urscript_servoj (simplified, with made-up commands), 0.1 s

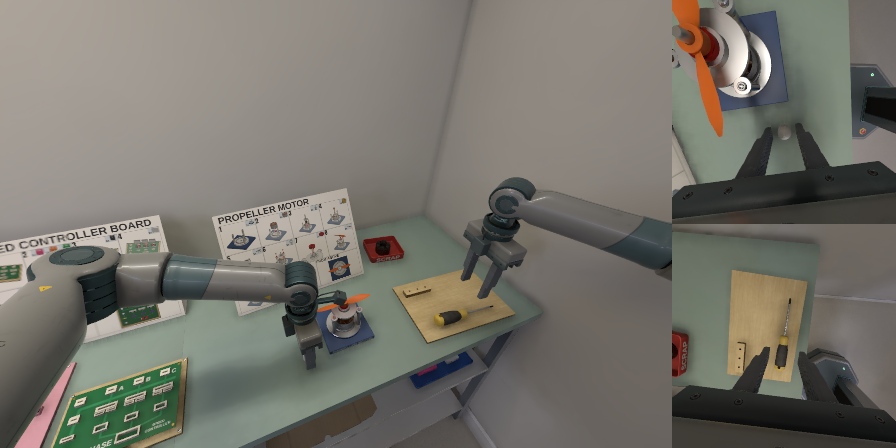R joints 73 71 -74 107 85 -91 -61, 532 -471 145, 0 0 -100, -100 -10 0, 52. L joints 81 13 -105 103 -103 76 12, 509 -23 15, 0 0 -100, -99 -16 0, 43. Torso joints 775. Base. Camera 142 -21 668, 80 -17 -57, -20 -98 0
right: servoj([1.2824, 1.2432, -1.2989, 1.8690, 1.4778, -1.5943, -1.0566])
right: rq_move(151)
left: servoj([1.4134, 0.2279, -1.8303, 1.7961, -1.7933, 1.3188, 0.2108])
left: rq_move(170)
set_torso([0.775])
set_base([0.000, 0.000, 0.0000])

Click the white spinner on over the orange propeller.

left: servoj([1.4138, 0.2284, -1.8308, 1.7981, -1.7925, 1.3196, 0.2121])
left: rq_move(250)
set_base([0.000, 0.000, 0.0001])
